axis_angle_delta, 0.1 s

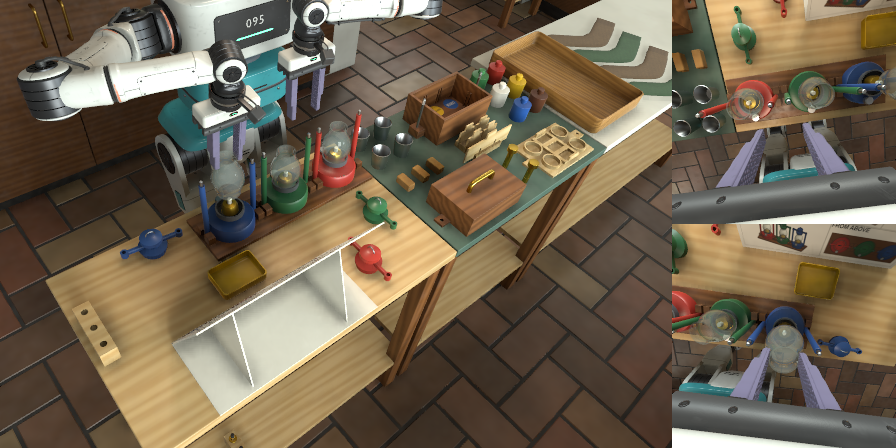R 326 -197 227, -12 0 -99, -1 -100 0, 46. L 280 50 227, 0 0 -100, 0 -100 0, 62. Base. Camera 1107 -633 1059, -45 47 -76, 63 77 10

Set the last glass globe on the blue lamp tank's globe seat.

right position: -0.1 0.0 -1.0; rotation: 0.53 0.81 0.26 0.3; gripper: 4.4
left position: 0.0 0.0 0.0
base: 0.0 0.0 0.0
